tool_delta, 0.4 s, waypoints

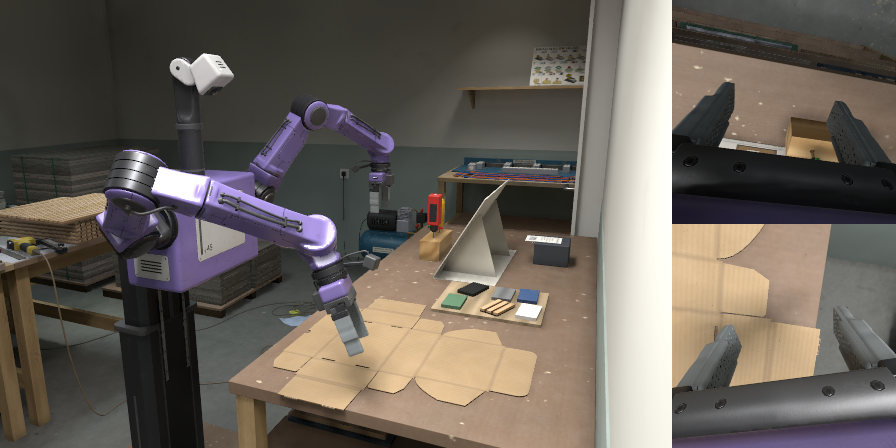R 34 460 975, 37 91 -18, -14 -14 -98, 94. L 147 385 1872, 0 100 0, 42 0 91, 94. Base. Camera 574, 0 23 97, 100 1 0

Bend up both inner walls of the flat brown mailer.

R412512507518454539500 L500500500
